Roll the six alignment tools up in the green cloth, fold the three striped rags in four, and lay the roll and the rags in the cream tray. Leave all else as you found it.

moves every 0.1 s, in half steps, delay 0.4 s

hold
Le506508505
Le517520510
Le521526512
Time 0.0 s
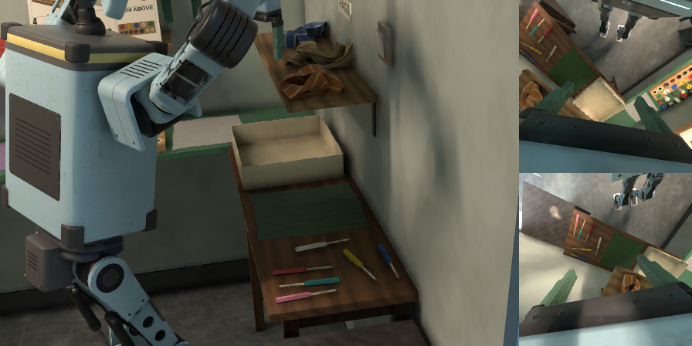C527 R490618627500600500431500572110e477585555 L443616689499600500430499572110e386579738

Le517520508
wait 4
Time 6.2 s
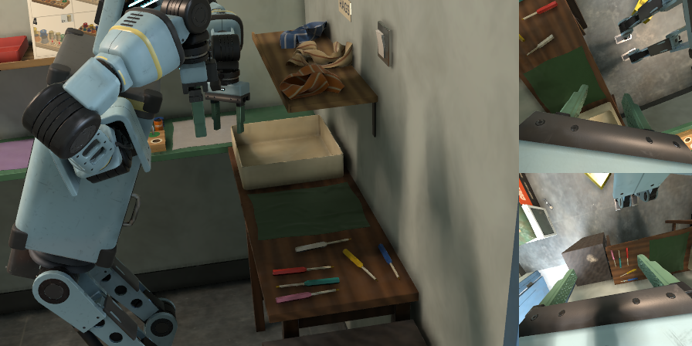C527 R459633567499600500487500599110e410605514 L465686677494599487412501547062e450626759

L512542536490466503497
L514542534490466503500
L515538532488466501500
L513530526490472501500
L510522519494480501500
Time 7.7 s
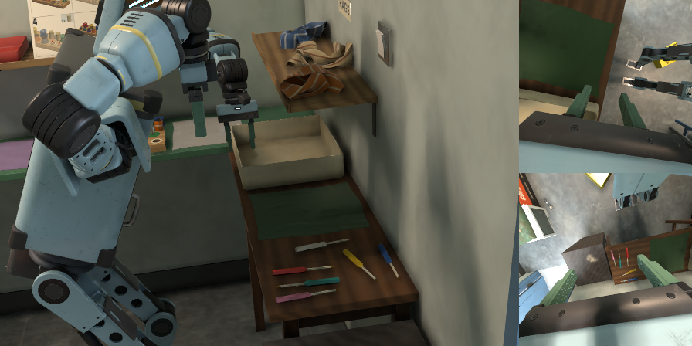C527 R459633567499600500488500599110e410605514 L472708694504595469401500487051e433643779

R514514479504528498500
R519518478504532498500e506526485
R521522474504536500500e508530483
R523526470506540501500e506534481
R524530468506544501500e504536480
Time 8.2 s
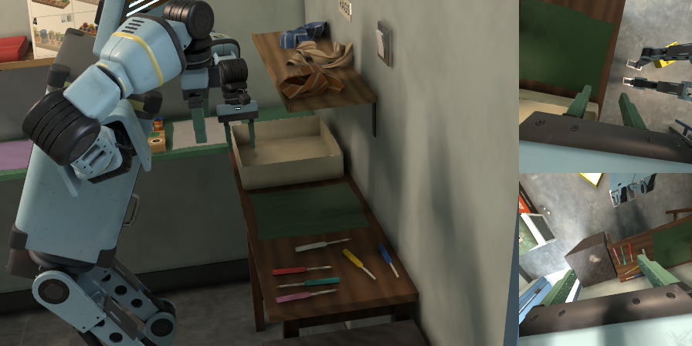C527 R462635564501600502505498600110e410609512 L472708694504595469401500487051e433643779

R526534467506550501500e506540481
R528540467506552503500e508544481
R530544467506554503500e510548481
R530550469506558505500e512548483
R531554471506560505500e514552483
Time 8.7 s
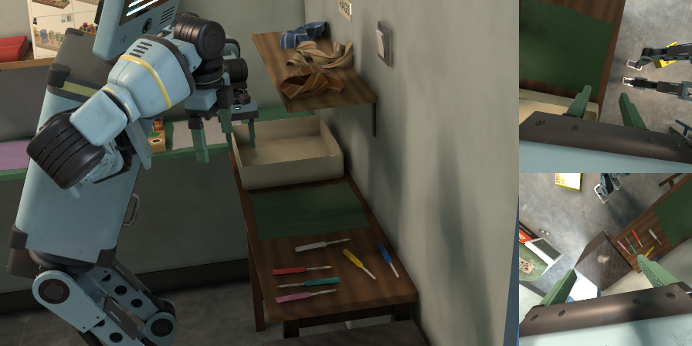C527 R468643555502600507543493590110e412618507 L472708694504595469401500487051e433643779

R531560473505562507500e518556486
R533564478505562509500e519558488
R532568483505562509500e519560490
R532572487503564508500e521562492
R531572491501562510500e527558497
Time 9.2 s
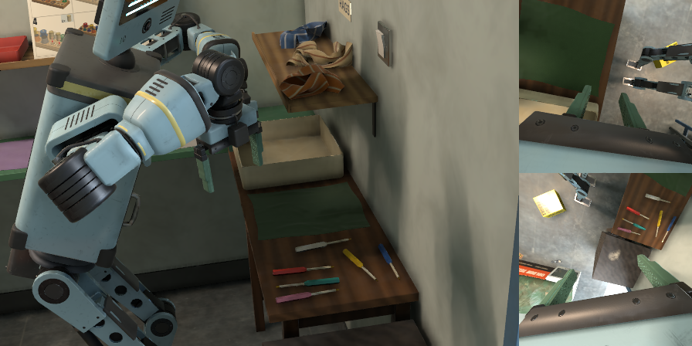C527 R476656547503599511584492553110e416632502 L472708694504595469401500487051e433643779

R530576497501562510500e528558499
R530578505501560510500e530562503 Le502496496
R531576512501560510500e533562508
R530572516499558510500e531554510
R528578523497556512500e537556514
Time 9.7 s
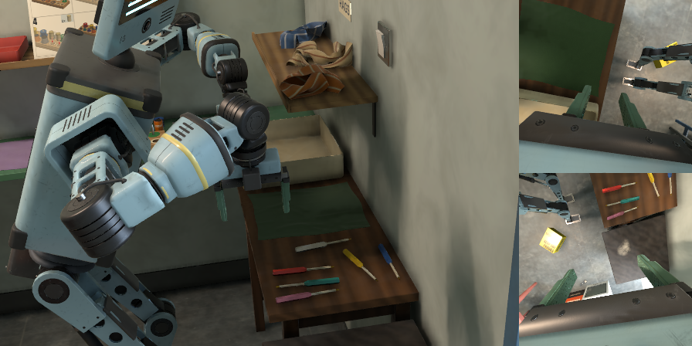C527 R485676544501599513600500497110e422649501 L472708694504595469401500487051e433643779

R525572529495554509500
R524566533495550508500
R522566535495548506500e530546519
R520560536493546505500e532538522
R520554540494544503500e532536524
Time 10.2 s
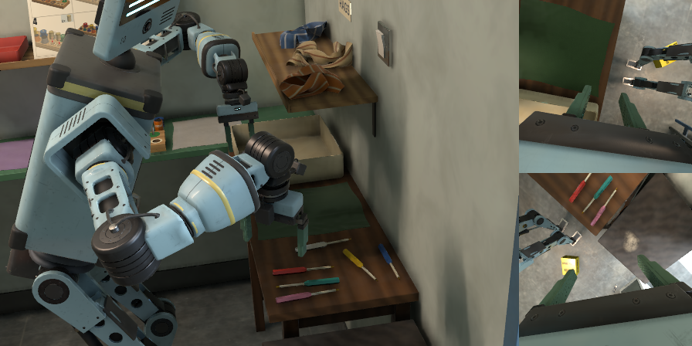C527 R493696549497599512584509446110e432665504 L472708694504595469401500487051e433642778

R517550542494540503500e532536524
R515548542494536501500e531532526
R513542542494534501500e527530525
R514536540494532499500e525524525
R512534538494528499500e524522523
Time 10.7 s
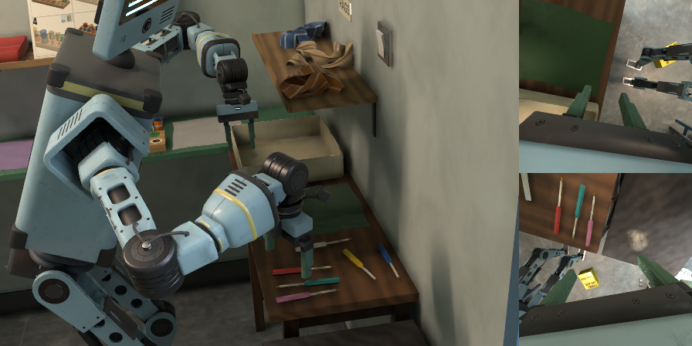C527 R499713559496600508554508416110e441676511 L472708694504595469401500487051e433642778

R510528535496524498500e522520521
R507524531496522498500e518518518
R505520527496518498500e516514518
R505516523496514498500e514510516
R506512521498512498500
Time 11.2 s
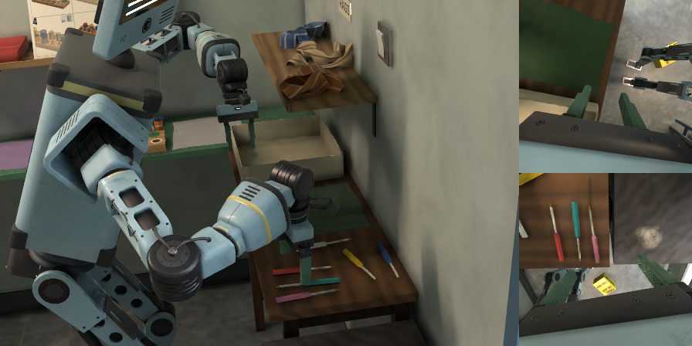C527 R502723570498600503528503404110e448683517 L472708694504595469401500487051e433642778

R502510514498510498500
R501506508
R500504504500502500500
hold
hold
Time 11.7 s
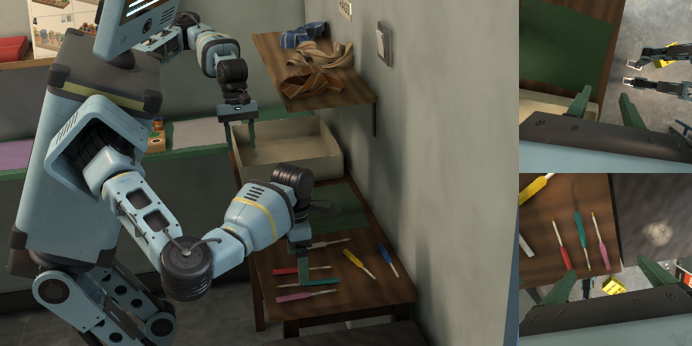C527 R504727575500600500514500401110e451686521 L472708694504595469401500487051e433642778

R498506500500498500483
R494516501500498500460
R490526501500496500460
R490532499500496500460
R492536499500496500470
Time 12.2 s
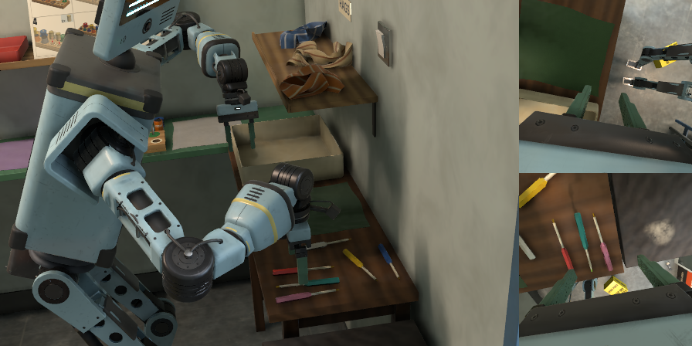C527 R503728576500600500514500401103e451687521 L472708694504595469401500487051e433642778

R492536501500496500478
R494536501
R498536500
R498538500
R500536500
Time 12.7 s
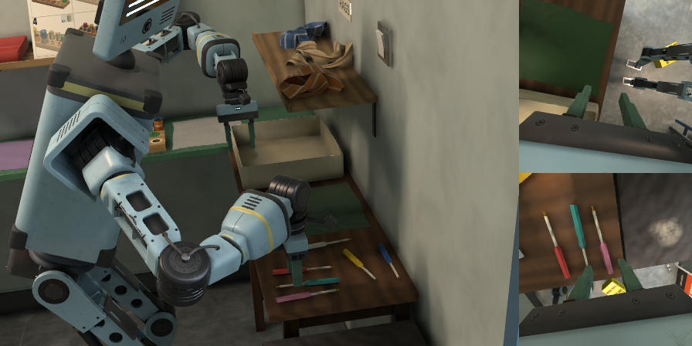C527 R501736576500600500517500401038e448689521 L472708694504595469401500487051e433642778

R500530500
R500520500
R500510500
hold
hold
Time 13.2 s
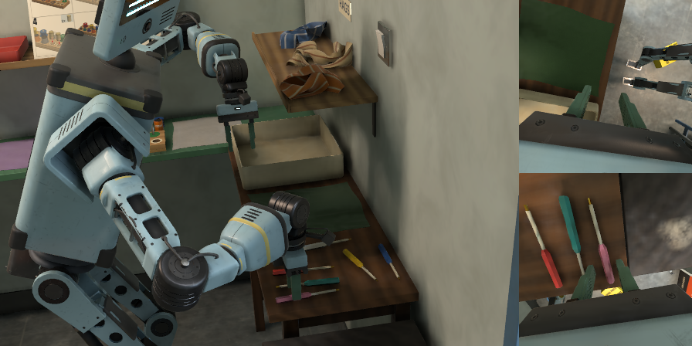C527 R501745576500600500517500402038e447692521 L472708694504595469401500487051e433642778

R500502500
R500504500
R498506500
R498508502
R500510500
R500510500
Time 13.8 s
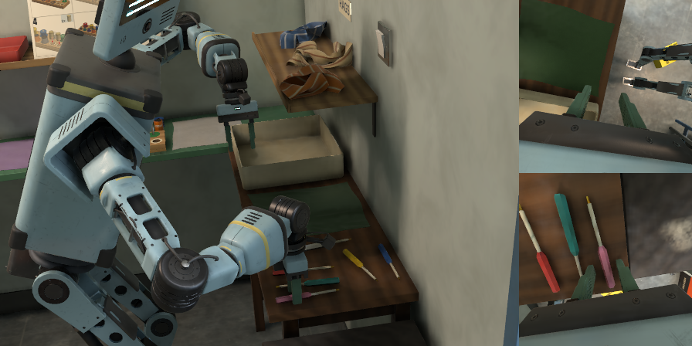C527 R501748576500600500517500401038e447693522 L472708694504595469401500487051e433642778

R500506500
R500508500
hold
hold
R500502500
R500496500500498500495
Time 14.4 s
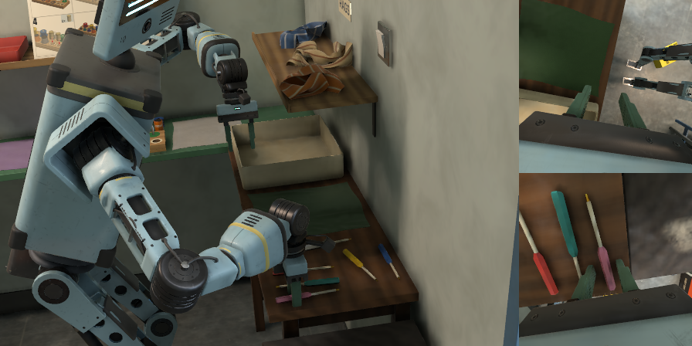C527 R501749576500600500517500401038e446693522 L471708694504595469401500487051e433642778

hold
R500496500
R500498500500500500495
R500500500
R500500500500500500495
hold
R500500500500500500495
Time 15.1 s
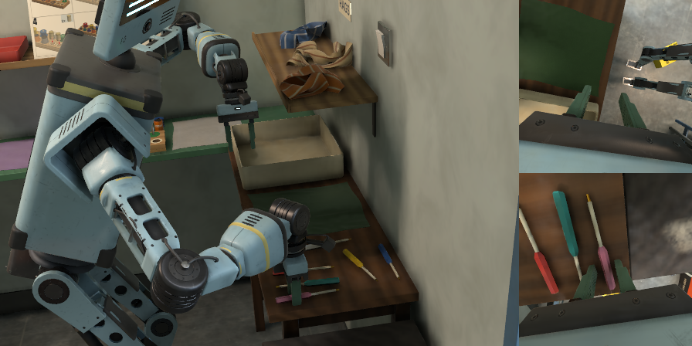C527 R500749576500600500518500402028e446693522 L472708694504595469401500487051e433642778

hold
R500500500500500500495
hold
R500500500500500500495
hold
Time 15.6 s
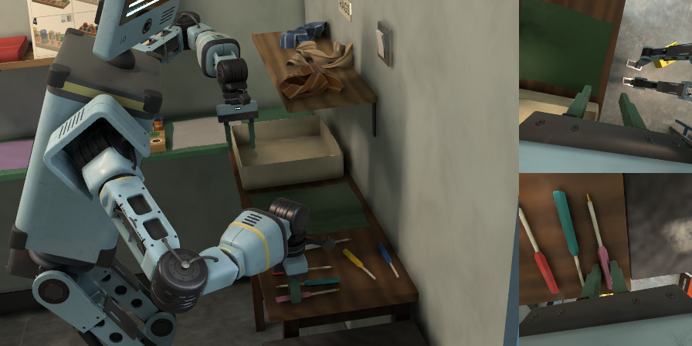C527 R500749576500600500518500402018e446693522 L472708694504595469401500487051e433642778

hold
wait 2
R500486502498502500500
R502470504498504500500
R503458508500508500500
R500458514500510500500
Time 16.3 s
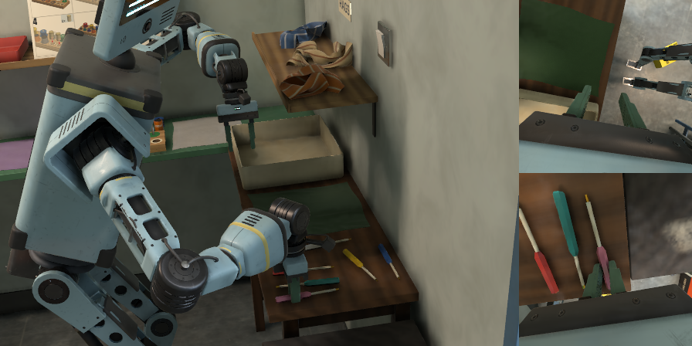C527 R500749576500600500518500402014e446693522 L472708694504595469401500487051e433642778

R502474520500514500500
R503492527500518500500
R504500535500520500500
R505500545500524500500
R506500553500530500500
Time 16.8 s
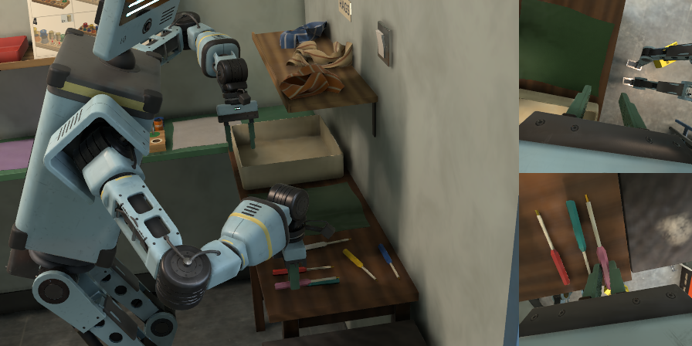C527 R501740579500600500510500401014e449692523 L472708694504595469401500487051e433642778

R505500559500532500500e529520546
R507500565500534500500e537508544
R506500571500536500500e539502547
R506502573500538500500e541500549
R508500575502538498500e538500553
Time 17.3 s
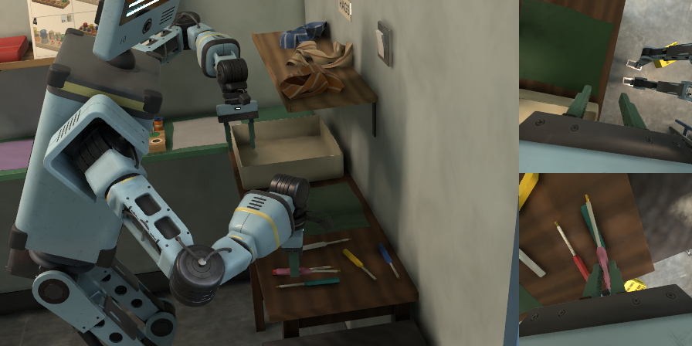C527 R502740592500600499485499401014e455698533 L472708694504595469401500487051e433642778

R508500575502538500500e538496553
R508498575500538500500e536498558
R507500577500538500500e531502564
R505500579500538498500e531496564
R507500581500538498500e529496568
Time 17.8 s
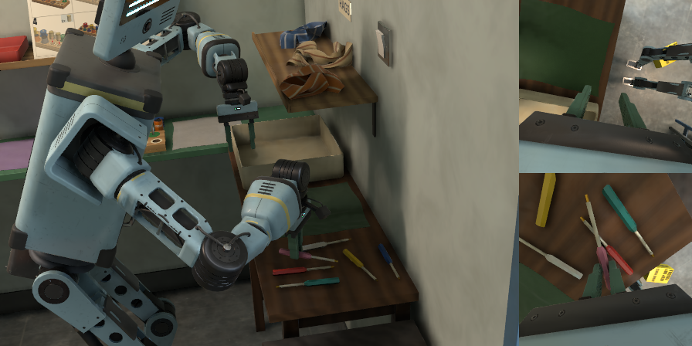C527 R504740612500600500452500412014e466698546 L472708694504595469401500487051e433642778

R507500583500538500500
R506500587502538500500
R508498589502538498500
R508500593500536498500
R507500597500536500500
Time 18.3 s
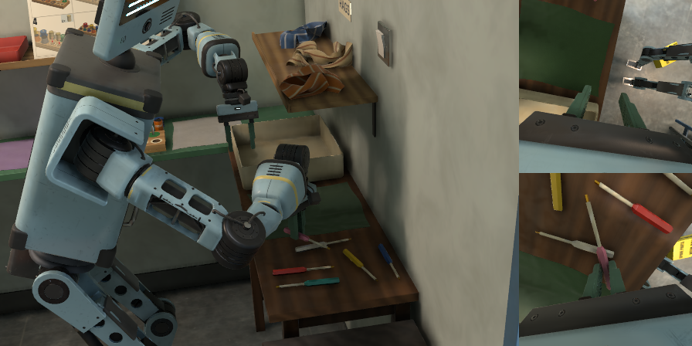C527 R506740633500600499424499435014e474698565 L472708694504595469401500487051e433642778

R507500599500534500500
R507500597500532498500
R507500595500528498500
R508502593502526498500
R506512589502520500500
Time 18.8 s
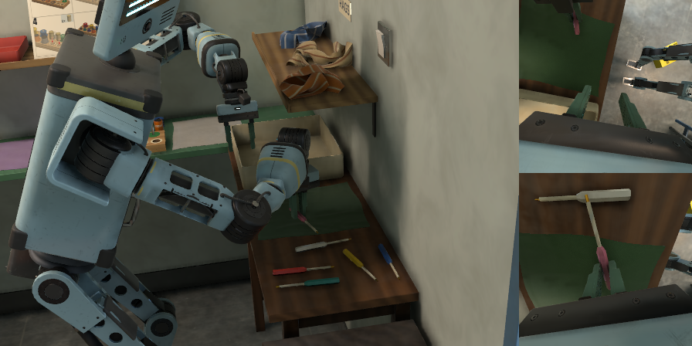C527 R509740659499600499407499464014e476697591 L472708694504595469401500487051e433642778

R503524577500516500500
R503528545
R502528514
R502522498
R500516498
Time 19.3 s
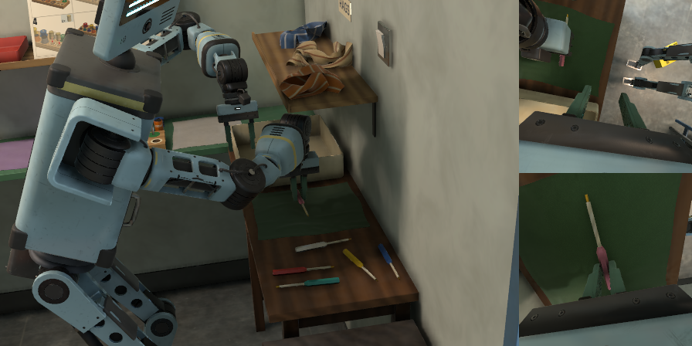C527 R510743683499600499401499486014e472690618 L472708694504595469401500487051e433642778

hold
hold
hold
hold
hold
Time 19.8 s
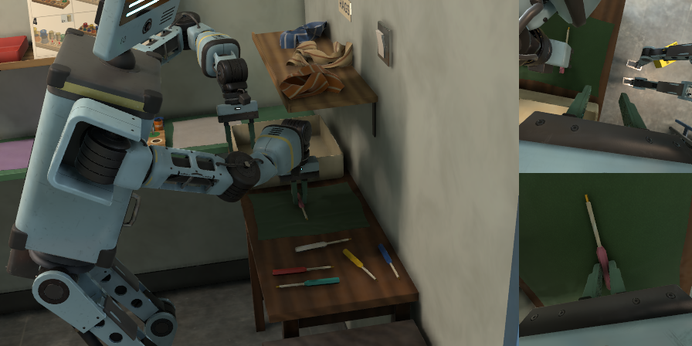C527 R511748685500600499401500487014e470690620 L472708694504595469401500487051e433642778

R500504500
R500506500
R498504500502500500500
R500500500502500500511
hold
R500500500
hold
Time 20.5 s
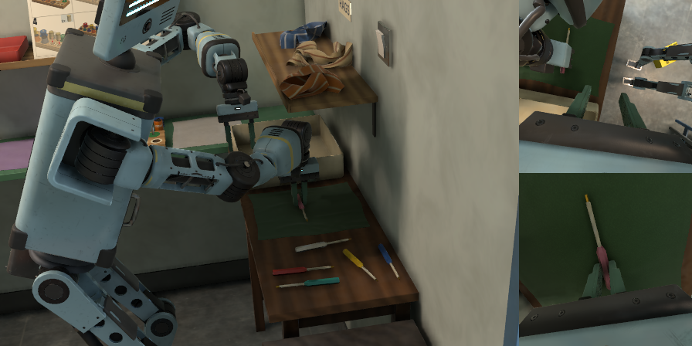C527 R510749685500600500401500487014e470691620 L472708694504595469401500487051e433642778

hold
hold
R500484500
R500470498
R500464496
R499468494
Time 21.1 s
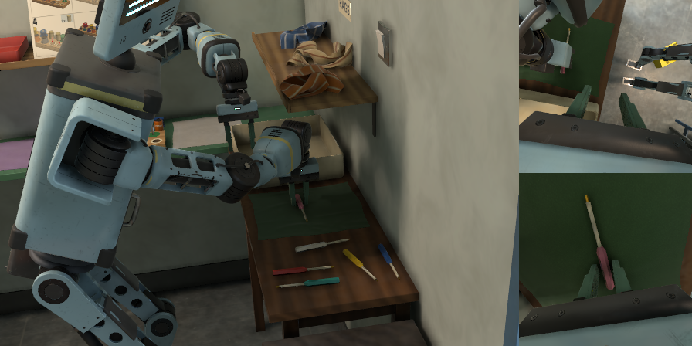C527 R510749685500600500401500487025e470691620 L472708694504595469401500487051e433642778

R497478490500496500500
R496490481500492500500
R495498471500486500500
R494498463500480500503
R493498455500474500500
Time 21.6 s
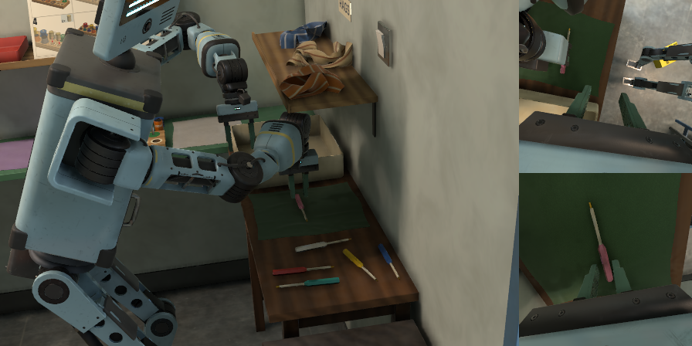C527 R510741684500600500401500486025e473690617 L472708694504595469401500487051e433642778

R492500449500470500500
R491500441500466500500
R491498437500464500500
R491498437498462500500
R491500437498462502504
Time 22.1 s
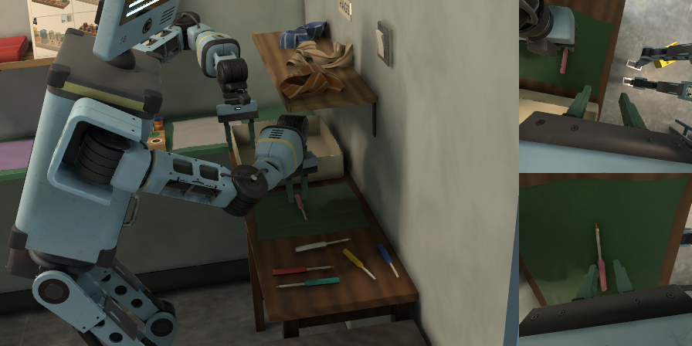C527 R508740675500600500405500469028e475693608 L472708694504595469401500487051e433642778

R491500435500462502500
R492500433500462500500
R492500433500462500500
R492500433500462502500
R492500431500464500500
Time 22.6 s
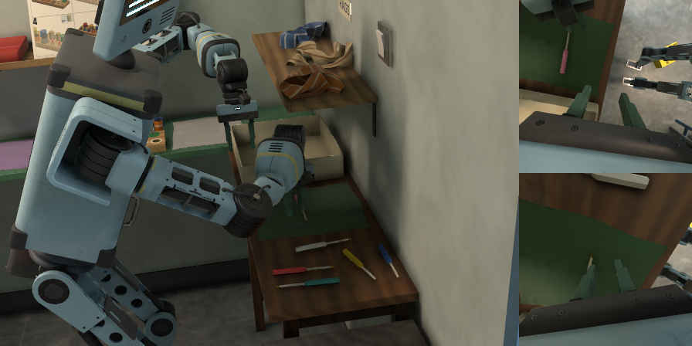C527 R506740657500600500421500438032e477696589 L472708694504595469401500487051e433642778

R490500430498464500503
R490500428498462500500
R490500426500462502500
R491502422500462502500
R491500420500462500500
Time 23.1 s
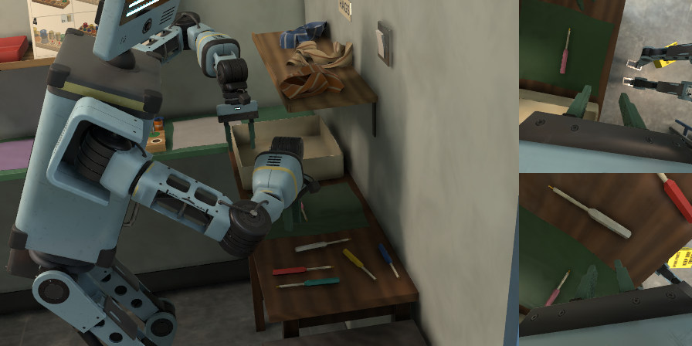C527 R503740639500600501448501415032e476696570 L472708694504595469401500487051e433642778

R491500418498462500500
R493502421498464500500
R492516425500468500500
R493528433500472500500
R497534459500484500500
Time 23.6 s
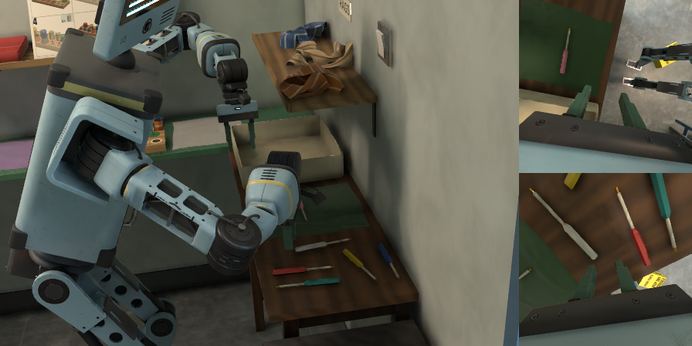C527 R500740616500600500485500401035e470691546 L472708694504595469401500487051e433642778

R499534488
R500526500
R500514502
R500506500
hold
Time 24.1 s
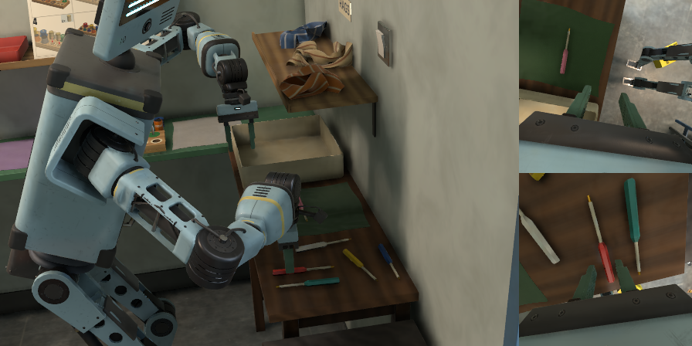C527 R499746602500600500505500400035e463689534 L472708694504595469401500487051e433642778

hold
hold
R500500498500498502500
R500500496498498502495
hold
R500500500500500500495
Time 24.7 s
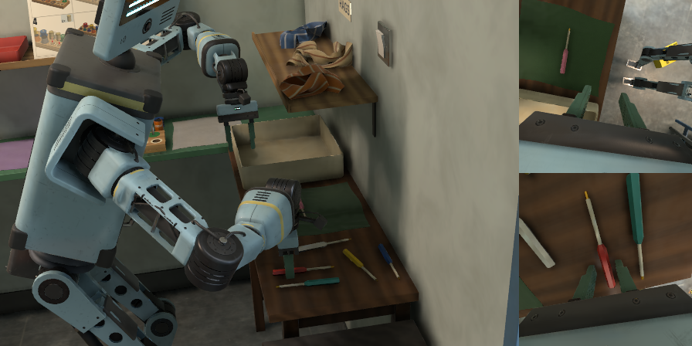C527 R499749602500600500504500400035e463691535 L472708694504595469401500487051e433642778

hold
R500500500500500500495
hold
R500500500500500500495
hold
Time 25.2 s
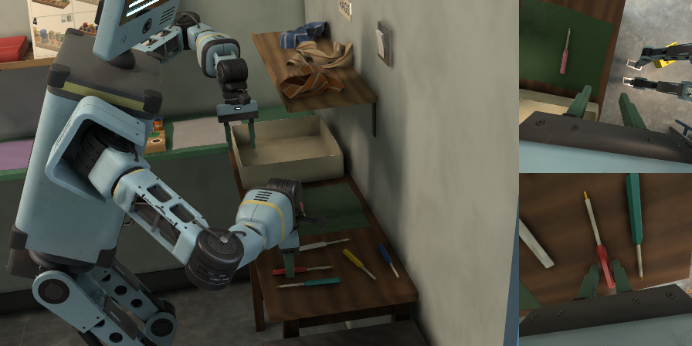C527 R499749602500600500505500400025e463691535 L472708694504595469401500487051e433642778

R500500500500500500495
hold
hold
hold
R502486502500502500496
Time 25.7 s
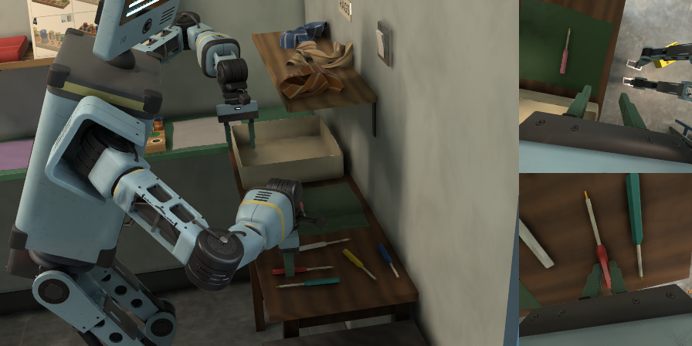C527 R499749602499600500505500400014e463691535 L472708694504595469401500487051e433642778

R501470506500504498505
R503460512500506498500
R502462516500508500500
R503474523500510502500
R503492527500514502500
R502500532500520500500
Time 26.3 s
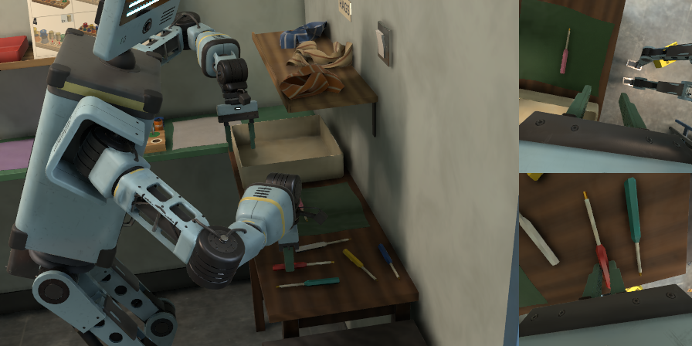C527 R499744603501600500503500400014e464689535 L472708694504595469401500487051e433642778

R502500536500524498500
R503500541500528500500
R503500547502530500500
R502500551502532500500
R504500551500534500500
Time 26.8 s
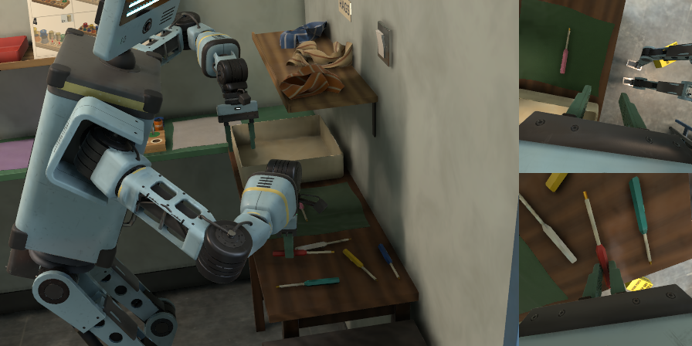C527 R500740611500600499487500401014e468691542 L472708694504595469401500487051e433642778

R504500553500536500500
R502500553500536500500
R502500553500536498500
R502500555500536498500
R502500557500536500500
